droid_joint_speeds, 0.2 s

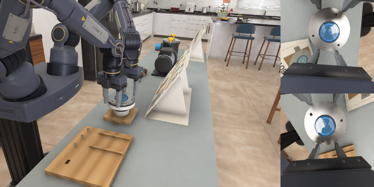R joints 5 44 32 111 -54 54 -8, 409 -84 98, 0 -1 -100, 95 -32 0, 50. L joints -5 49 26 99 -48 56 -49, 450 38 98, 0 1 -100, -95 32 0, 50. Torso joints 534. Base. Camera 649 -769 486, -16 89 -43, 98 20 5

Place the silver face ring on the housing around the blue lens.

[0.00, 0.05, -0.04, 0.00, -0.05, -0.05, 0.02, 0.54, 0.00, 0.05, -0.03, -0.01, -0.03, -0.04, 0.01, 0.55, 0.000, 0.000, 0.000, 0.00]
